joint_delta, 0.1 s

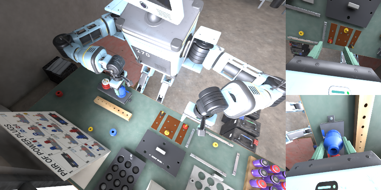R joints 110 26 -88 126 86 -92 4, 346 -65 75, 0 0 -100, 100 10 0, 56. L joints 124 78 -85 126 -79 100 -131, 377 360 174, -1 -1 -100, 1 -100 1, 68. Torso joints 421. Base. Camera 686 270 754, -47 -25 -85, -51 86 3

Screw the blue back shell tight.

R498500504500500498765497 L501500501500501501500500 B500500500
